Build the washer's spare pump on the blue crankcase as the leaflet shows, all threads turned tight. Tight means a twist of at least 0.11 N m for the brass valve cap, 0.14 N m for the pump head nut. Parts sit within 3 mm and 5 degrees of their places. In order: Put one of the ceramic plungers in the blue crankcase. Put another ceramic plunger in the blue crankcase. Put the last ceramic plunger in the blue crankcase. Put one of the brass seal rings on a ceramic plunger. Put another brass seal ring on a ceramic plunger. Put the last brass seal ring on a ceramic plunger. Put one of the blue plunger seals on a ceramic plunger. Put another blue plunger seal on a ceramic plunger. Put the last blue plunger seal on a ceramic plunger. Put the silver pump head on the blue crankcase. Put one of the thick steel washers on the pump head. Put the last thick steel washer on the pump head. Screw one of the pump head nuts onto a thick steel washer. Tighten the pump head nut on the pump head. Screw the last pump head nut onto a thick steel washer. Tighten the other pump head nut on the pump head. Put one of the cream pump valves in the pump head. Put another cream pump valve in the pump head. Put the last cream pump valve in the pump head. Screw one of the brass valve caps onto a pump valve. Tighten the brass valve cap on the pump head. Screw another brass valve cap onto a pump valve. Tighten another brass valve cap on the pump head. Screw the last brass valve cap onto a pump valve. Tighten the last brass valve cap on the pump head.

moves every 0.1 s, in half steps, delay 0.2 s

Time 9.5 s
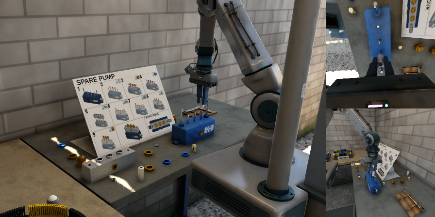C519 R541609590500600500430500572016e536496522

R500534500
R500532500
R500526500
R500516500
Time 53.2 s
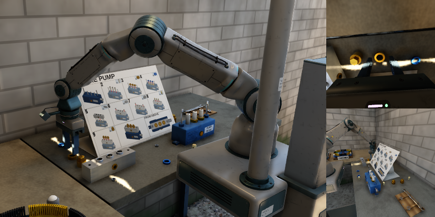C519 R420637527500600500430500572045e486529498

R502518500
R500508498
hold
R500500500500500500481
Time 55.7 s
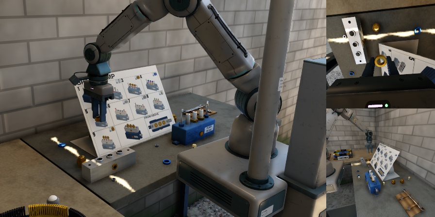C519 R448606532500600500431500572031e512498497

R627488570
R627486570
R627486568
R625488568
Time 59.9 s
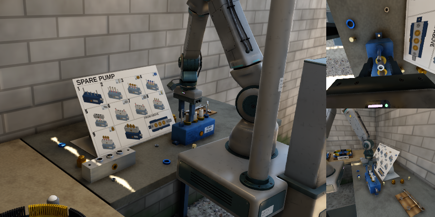C519 R523619572501600501431500573041e533490524

R458520410519534475500
R489522400519538471500
R527526401519538471500
R546534410515536473500
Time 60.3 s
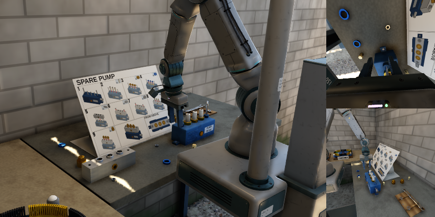C519 R514621557515598510445500584041e524491507

R541550434509526480500
R528558459503514488500
R513554481502506494500
R504538492
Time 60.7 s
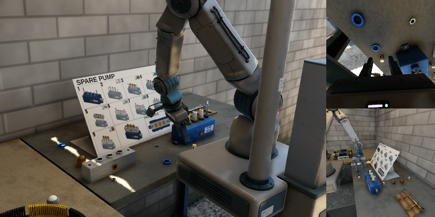C519 R522629541534593513464500593041e512499487

R500520498
hold
hold
hold
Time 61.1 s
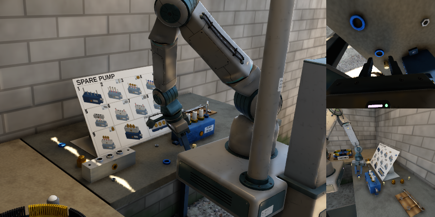C519 R523636540536592513466500594041e505505488

R504514500
R506526498498500502500
R506530498
R504526498
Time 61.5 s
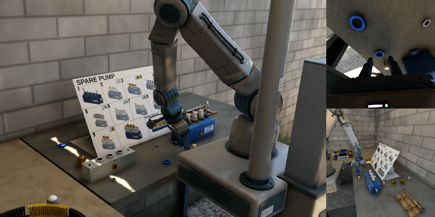C519 R523637540536593513466500594041e504506489

R502518498
hold
R500502500
hold
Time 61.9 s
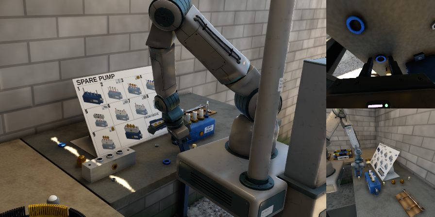C519 R524642539535593513466500594041e501509493

R500500500500500500474
hold
hold
hold
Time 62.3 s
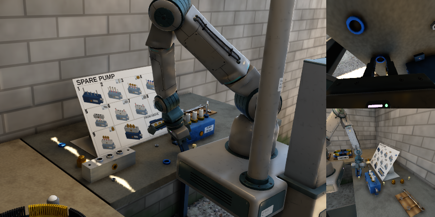C519 R524642539535593513466500594027e501509493

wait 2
R502480502
R502454508
R507422528500496500500
R510402554502492500500
R518392581502484498500
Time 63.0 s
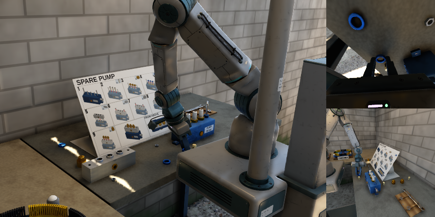C519 R524636540535593512466500594026e504506491

R523392597502476498500
R531396607500470498500
R537402612500466498500
R545412616502466498500
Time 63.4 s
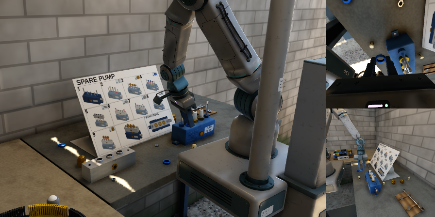C519 R527616556532593517454500589026e518495491

R551424616502468498500
R551446604502476498500
R548470588500482498500
R533510563
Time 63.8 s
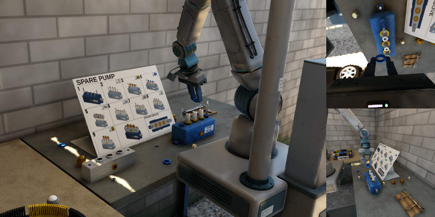C519 R536599579528593524435500576026e532486499

R520542539500494500500
R509554520
R502544506
R500524498
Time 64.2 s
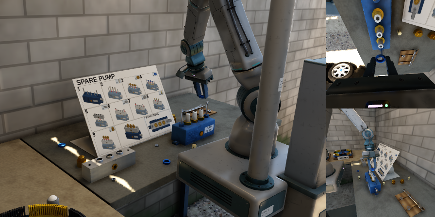C519 R541602590527593525431501572026e531487510

hold
hold
hold
R500518502
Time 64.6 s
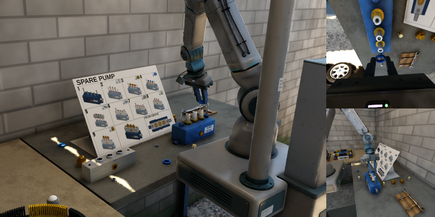C519 R542607590527593526430500572026e528490513

R498536502
R498546502
R498542502
R500536500
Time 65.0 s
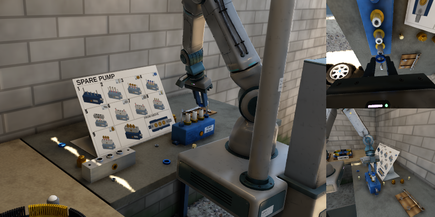C519 R541611590527593526431500572026e526491515

R500534500
R500540500
R500546500
R500542500
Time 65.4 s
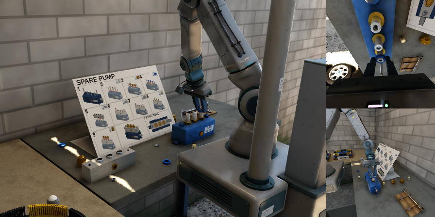C519 R541617591527593526431500572027e521494520

R500536498
R500526498
hold
hold
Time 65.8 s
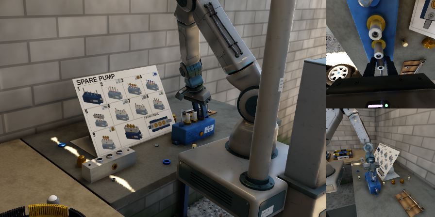C519 R541622591527593527431499572027e519497523

R500512498498500500510
R500504498
R500498502
hold
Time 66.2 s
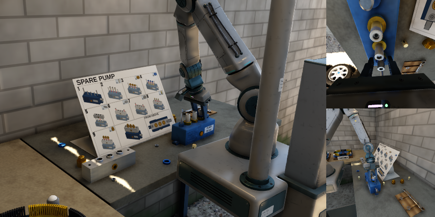C519 R541623590527593526430500572037e518498523

hold
hold
hold
hold
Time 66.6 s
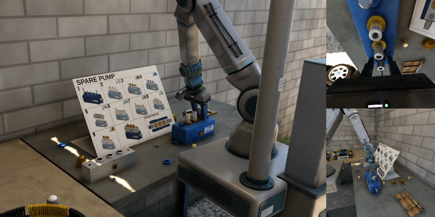C519 R541622590527593526431500572037e518498523

R500480500
R498460498
R485442487
R467440470
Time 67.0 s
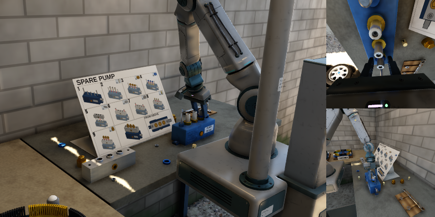C519 R541620590527593526431500572037e519497522

R437454445498500502500
R414476424
R404498408496500504500
R401514400496500504504
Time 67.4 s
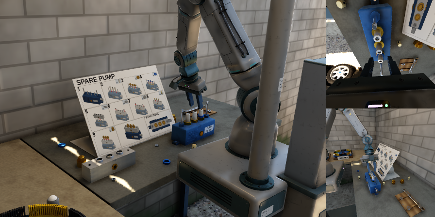C519 R533610583526593525430500572037e523492510

R411526392494500506500
R423534387494500506500
R437542383494500506500
R448552378494500506500
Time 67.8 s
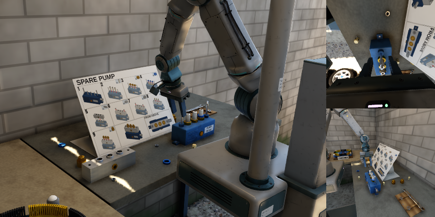C519 R515613562523595523430500572041e522492496

R464560378494500506500
R479564383494500506500
R489564400
R492560424496500502500
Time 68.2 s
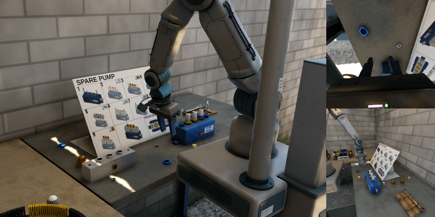C519 R506623538520596520431500572041e520494485

R496550454
R497538480
R500522494
hold
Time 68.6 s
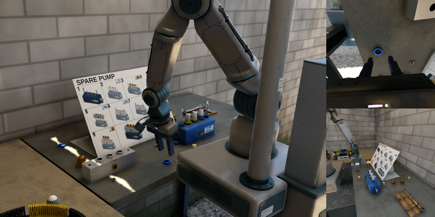C519 R505634525519596518430500572041e514499479

hold
hold
hold
R504512500
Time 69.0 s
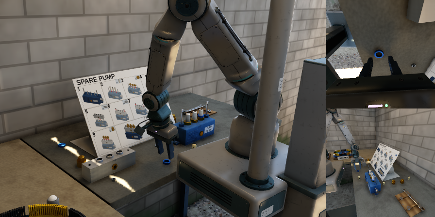C519 R505636524519597518431500572041e512501479

R508524498
R508530498
R504526498
R502516500
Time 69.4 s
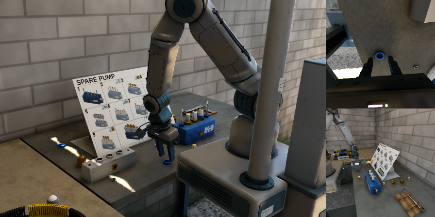C519 R506639524519597518431500572041e510502480

R500508500
hold
hold
hold
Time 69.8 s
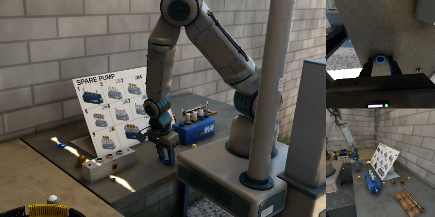C519 R506642524519597518431500572041e507504482

R500500500500500502474
hold
hold
hold
hold
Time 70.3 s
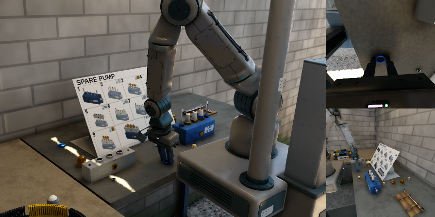C519 R506642524518597518431499572026e507504482

hold
R500482500
R502460502
R504428508
R511408520
R522396543
R533396565
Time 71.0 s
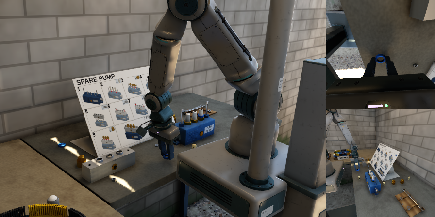C519 R506635525518597518430499572026e514499480

R544408586
R551422600
R555438610
R557448613
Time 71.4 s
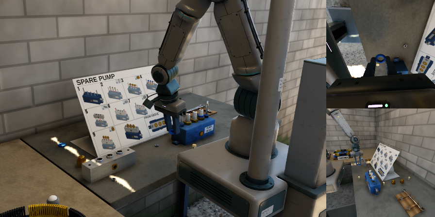C519 R511615536517597517430500572026e533488484

R557458617502502496500
R559464617
R557474615502500498500
R555484608
